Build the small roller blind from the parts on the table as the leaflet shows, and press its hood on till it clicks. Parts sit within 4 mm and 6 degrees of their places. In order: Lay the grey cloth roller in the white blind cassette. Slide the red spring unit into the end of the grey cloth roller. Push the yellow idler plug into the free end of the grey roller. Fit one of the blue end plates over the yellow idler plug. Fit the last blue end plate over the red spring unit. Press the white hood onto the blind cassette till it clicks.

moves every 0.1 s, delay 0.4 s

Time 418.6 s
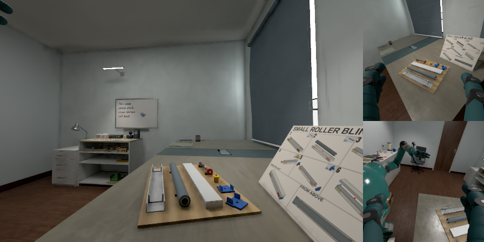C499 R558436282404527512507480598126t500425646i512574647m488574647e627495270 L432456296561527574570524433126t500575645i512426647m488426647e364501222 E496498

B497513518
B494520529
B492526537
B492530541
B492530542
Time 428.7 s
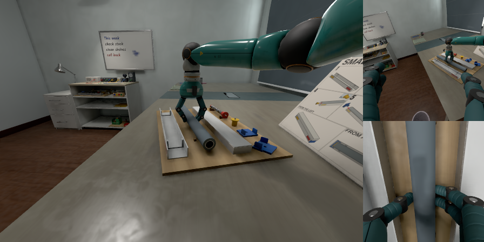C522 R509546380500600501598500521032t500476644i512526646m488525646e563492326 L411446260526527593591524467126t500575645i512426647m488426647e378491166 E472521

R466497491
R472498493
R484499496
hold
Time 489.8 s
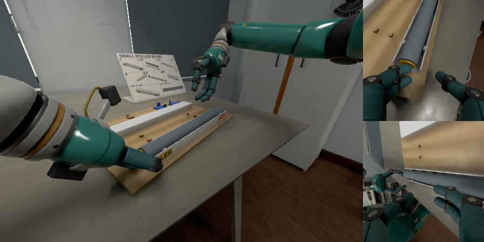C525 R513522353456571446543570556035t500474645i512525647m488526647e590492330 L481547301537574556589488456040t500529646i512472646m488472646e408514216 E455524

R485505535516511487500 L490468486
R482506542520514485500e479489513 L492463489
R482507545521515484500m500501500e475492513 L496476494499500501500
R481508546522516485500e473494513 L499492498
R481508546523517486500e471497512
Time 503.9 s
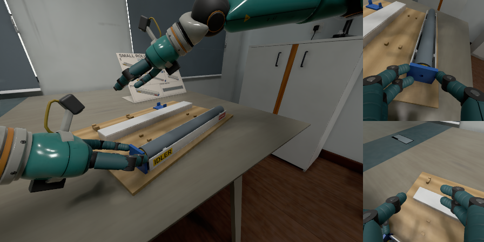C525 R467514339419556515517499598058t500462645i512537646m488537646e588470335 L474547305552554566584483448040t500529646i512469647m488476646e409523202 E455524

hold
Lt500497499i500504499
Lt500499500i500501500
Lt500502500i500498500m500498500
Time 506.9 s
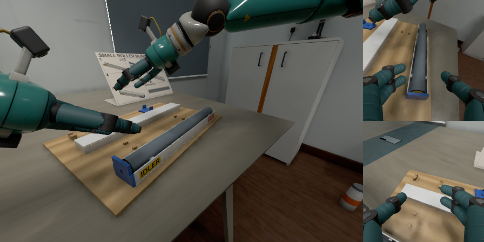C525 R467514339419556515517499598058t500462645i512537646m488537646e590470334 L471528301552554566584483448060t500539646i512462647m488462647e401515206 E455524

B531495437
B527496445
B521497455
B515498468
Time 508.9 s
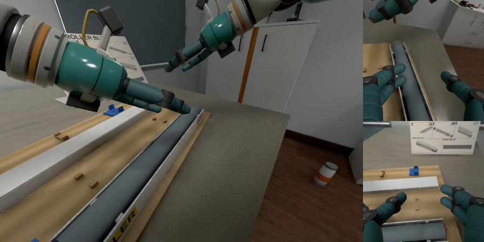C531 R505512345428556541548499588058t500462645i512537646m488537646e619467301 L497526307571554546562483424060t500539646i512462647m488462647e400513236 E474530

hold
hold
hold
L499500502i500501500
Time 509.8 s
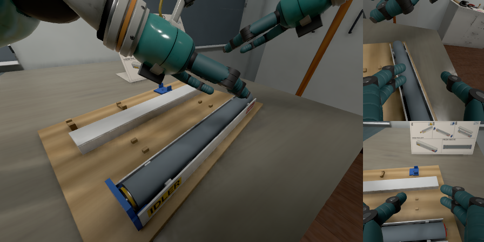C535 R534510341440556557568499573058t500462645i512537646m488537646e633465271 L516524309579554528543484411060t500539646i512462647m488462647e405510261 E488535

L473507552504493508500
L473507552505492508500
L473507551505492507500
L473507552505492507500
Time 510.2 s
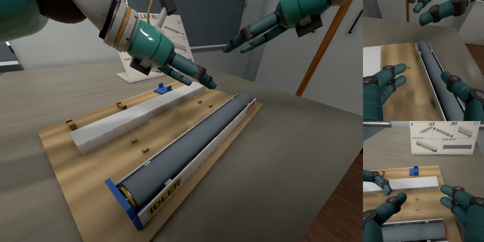C535 R534510341440556557568499573058t500462645i512537646m488537646e633465271 L506527326572558537551492415060t500539646i512462647m488462647e403506263 E488535

L474507552505492507500
L475508551504493507500
L476510547504493507500
L486516532503495505500
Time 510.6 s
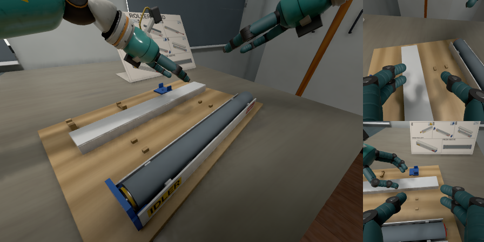C535 R534510341440556557568499573058t500462645i512537646m488537646e633465271 L493530349560563549561503421060t500539646i512462647m488462647e405501268 E488535

L496520515
L500514505
hold
hold
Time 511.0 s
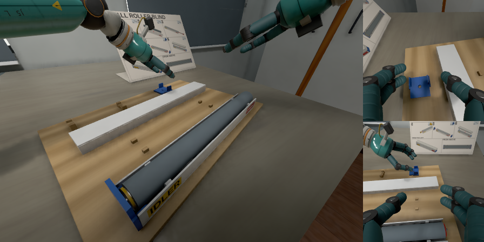C535 R534510341440556557568499573058t500462645i512537646m488537646e633465271 L481535371548566558567515428060t500539646i512462647m488462647e413496275 E488535

hold
hold
L498498498
L497498498
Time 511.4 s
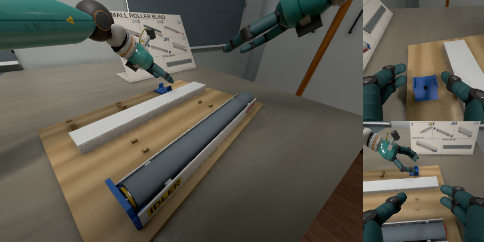C535 R534510341440556557568499573058t500462645i512537646m488537646e633465271 L481538372547566559568515428060t500539646i512462647m488462647e415497275 E488535

L499508501
L503519503
L504521503
L503515502
L500508501
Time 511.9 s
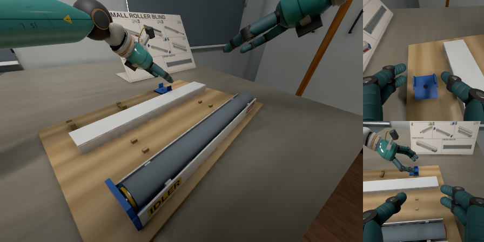C535 R534510341440556557568499573058t500462645i512537646m488537646e633465271 L480538372547566559568516428060t500539646i512462647m488462647e414498275 E488535

L500502501
hold
Lt500496500i500505500m500504500
Lt500488500i500512500m500512500
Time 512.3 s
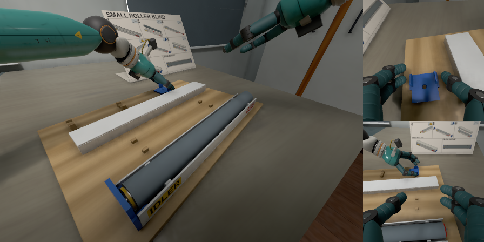C535 R534510341440556557568499573058t500462645i512537646m488537646e633465271 L482546373547566559568515428060t500539646i512462647m488462647e417500275 E488535

Lt500488500i500512500m500512500
Lt500498499i500502499m500502499
Lt500496499i500502499m500503499
Lt500492497i500504498m500507498
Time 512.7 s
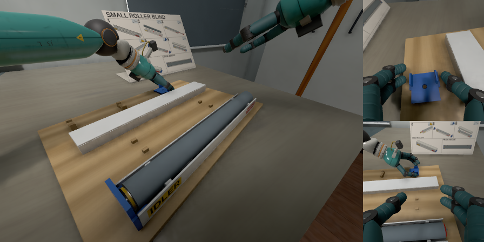C535 R534510341440556557568499573058t500462645i512537646m488537646e633465271 L482546373547566559568515428056t500537646i512465647m488464647e417500275 E488535

Lt500489497i500507498m500509498
hold
Lt500490498i500505499m500512498
hold
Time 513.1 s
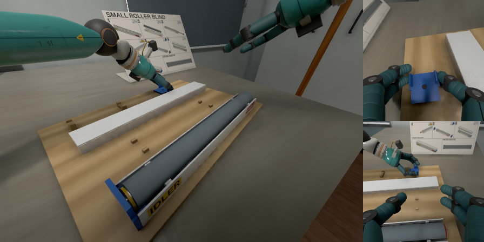C535 R534510341440556557568499573058t500462645i512537646m488537646e633465271 L482546373547566559568515428044t500531646i512472646m488469646e417500275 E488535

Lm500513498
Li500502500m500514497
hold
R498499499500499500500t500497500i500503500m500503500 L500498500
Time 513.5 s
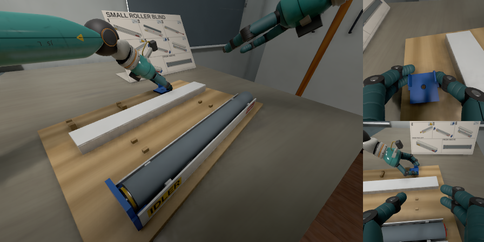C535 R534510341440556557568499573058t500462645i512537646m488537646e633465271 L482546373547566559568515428038t500528645i512479645m488468647e417500275 E488535

R486496491497496498500 L500488500
R472492482495491496500 L500477499499500499500
R460489475493487494500 L499471495495498497500
R452487470491484493500 L498472490490494493500
R448486468490483493500 L498478482482489487500
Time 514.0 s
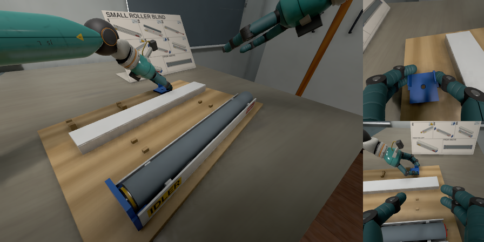C535 R533509340440557556567499574060t500461645i512538646m488538646e633465271 L482545373547566559568515428036t500528645i512481645m488468647e417500275 E488535

R450486468491483494500 L496486475475484483500
R457488472492485495500 L496490472471482482500
R466490478493488497500 L497490471469481482500
R481495488496494498500 L497491471468480484500
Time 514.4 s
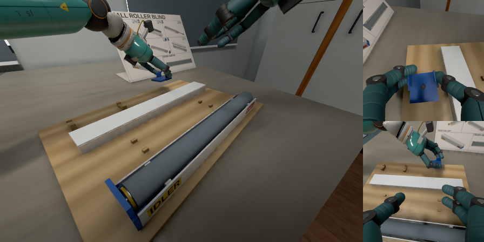C535 R514504328436568536551503586063t500459645i512540646m488540646e625470283 L481533370549568555573502432036t500528645i512481645m488468647e414496275 E488535

R494499496499498499500 L497491471467479485500
L497491471467479487500e495501496
L497492471466479489500e495501497
L497492472466479491500e495498498
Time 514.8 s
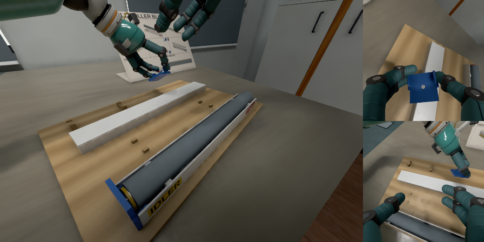C535 R498500316436575515533510594063t500459645i512540646m488540646e609474298 L480529357556573539583456464036t500528645i512481645m488468647e408495273 E488535

L496492472465478493500e494497498
L497490472466478495500e495496498
R500500500 L497492471466479497500
L497491471465478499500
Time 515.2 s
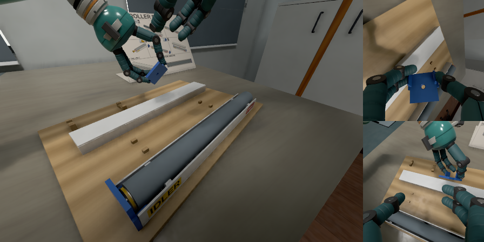C535 R497500316436576514533510594063t500459645i512540646m488540646e607475300 L479525342561577518572436527036t500528645i512481645m488468647e404495271 E488535

L497492472465479500500
L497493476470482502500
L498494481476486502500
L500497489486492502500
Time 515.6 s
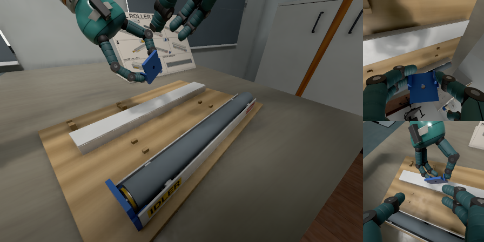C535 R497500316436576514533510594063t500459645i512540646m488540646e607475300 L478521329563577500550459576036t500528645i512481645m488468647e402494269 E488535

hold
L500500500
hold
R499501500500500501500
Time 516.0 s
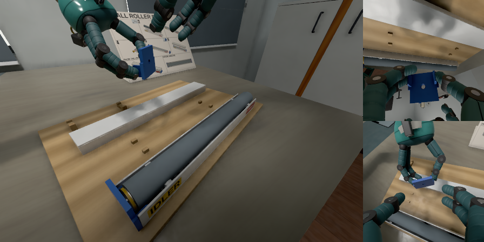C535 R497500316436576514533510594063t500459645i512540646m488540646e607475300 L478518321564576487533489594036t500528645i512481645m488468647e400492269 E488535

R492508501500500502500
R485516502500500503500
R484518502499500503500
R485516502
R488513502500500501500
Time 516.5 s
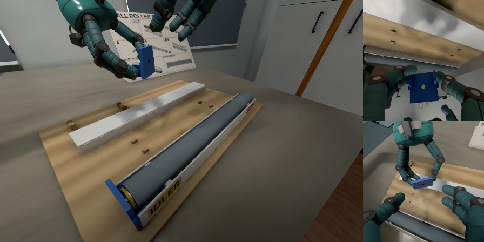C535 R497501316435575515532510594063t500459645i512540646m488540646e606476300 L478518320563576486532491594036t500528645i512481645m488468647e400492269 E488535

R490510501
R495506501
hold
hold
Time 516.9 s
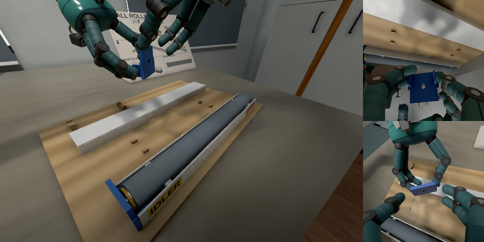C535 R490508317433573514532512594063t500459645i512540646m488540646e601483302 L478518321563576486532491594036t500528645i512481645m488468647e400492269 E488535

R500500500t500504500i500496500m500496500
Rt500512500i500488500m500488500
Rt500512500i500488500
Rt500512500i500488500m500488500
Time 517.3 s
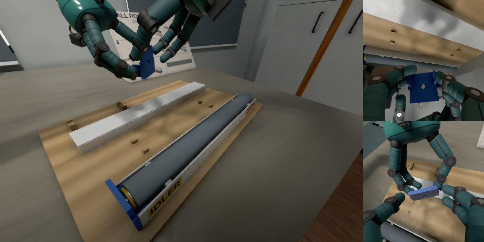C535 R488510317433573514532512594063t500459645i512540646m488540646e600484302 L478518321563576486532490594036t500528645i512481645m488468647e400492269 E488535

Rt500502500i500498500m500498500
Rt500505498i500495498m500498499
Rt500509497i500492498m500497499
Rm500496499
Rt500511498i500489498m500494499
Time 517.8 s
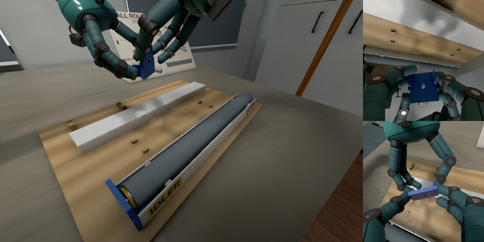C535 R488510317433573514532512594043t500469646i512531647m488528646e600484302 L478518321563576486532490594036t500528645i512481645m488468647e400492269 E488535

hold
Ri500488498
hold
hold
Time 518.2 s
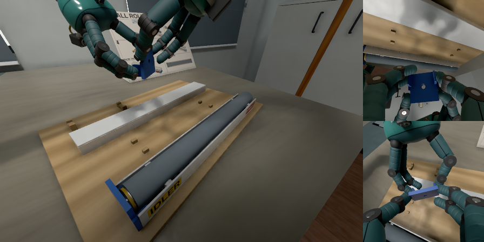C535 R488510317433573514532512594040t500471645i512531647m488525646e600484302 L478518321563576486532490594036t500528645i512481645m488468647e400492269 E488535

Lt500496499m500507499
Lt500499500m500500501
Lt500501500i500498500m500498500
Lt500502500i500497500m500497500
Lt500504499i500495500m500496499
Lt500508500i500487501m500493500
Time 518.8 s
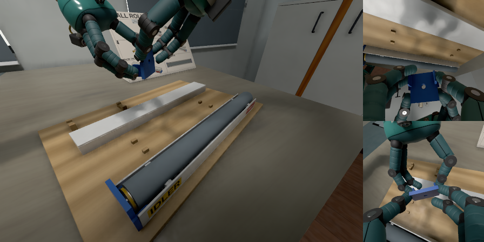C535 R488510317433573514532512594037t500472645i512531647m488521645e600484302 L478518321563576486532491594037t500528645i512481645m488468647e400492269 E488535

Lt500508500i500486502m500496500
Lt500505501m500499500
Ri500486497 Li500494501m500502500
Li500497500
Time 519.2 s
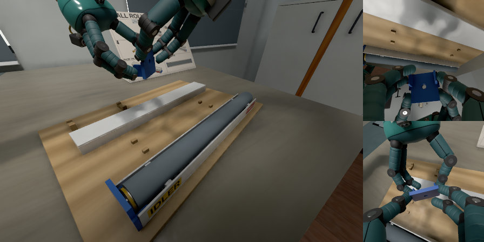C535 R488510317433573514532512594037t500472645i512532647m488521645e600484302 L478518321563576486532491594043t500531645i512478645m488465647e400492269 E488535

L495494501i500498500
L487485503
R503499502495504501500 L482478504
R508498505486512502500 L480477505
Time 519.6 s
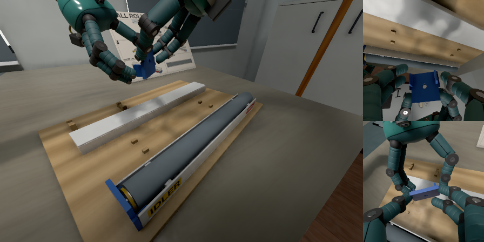C535 R488510317433573514532512594037t500472645i512532647m488521645e600484302 L478518320563576486532491594058t500539646i512465646m488462647e400492269 E488535

R514497508477519502500 L485482503
R518496510471525502500 L493491502
R520496511468529502500e512493494
R520496511467530502500e513493494
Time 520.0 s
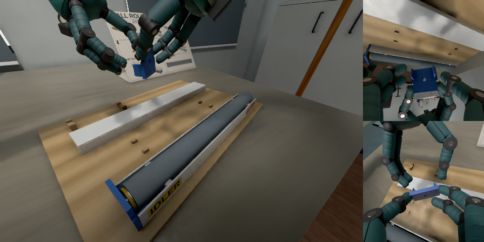C535 R488510317433573513534515593037t500472645i512532647m488521645e600484302 L473513321563576486532490594058t500539646i512464646m488463647e398489269 E488535

R520497511467530501500e510494495
R520499511467530499500
R520498512467530498500
R520500511467531498500
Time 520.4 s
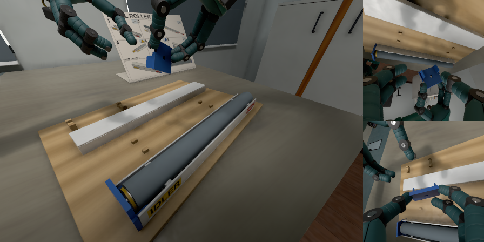C535 R495508321434575507562549562037t500472645i512532647m488521645e605482299 L469508322563576486532490594058t500539646i512464646m488463647e397486269 E488535

R519501511468531497500
R519501511468531496500
R520501511468531495500
R520503511469530494500
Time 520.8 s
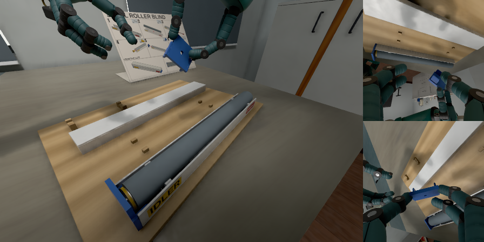C535 R504507326436577499577564499037t500472645i512532647m488521645e609479297 L469507322563576486532490594058t500539646i512464646m488463647e397486269 E488535

R520504511469531493500
R519504511469531492500
R519504512469531492500
R520505511470532491500
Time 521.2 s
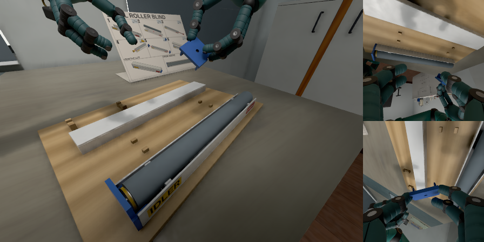C535 R513507331438578491564544437037t500472645i512532647m488521645e611477296 L469508322563576486532490594058t500539646i512464646m488463647e397486269 E488535

R520506511470532489500
R520507511470531489500
R519508511471531488500
R520508511471532487500
